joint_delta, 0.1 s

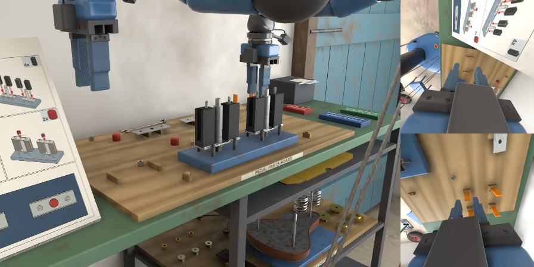R joints 0 20 67 0 -87 -90, 555 -214 98, 0 0 -100, 100 1 0, 28. L joints 17 5 106 0 -111 72, 443 328 201, 1 0 -100, 100 0 1, 38. Torso joints 817. Base. Camera -136 627 311, 70 -64 -30, -67 -74 1

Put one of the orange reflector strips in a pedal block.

R500503469500528505500 B500500500
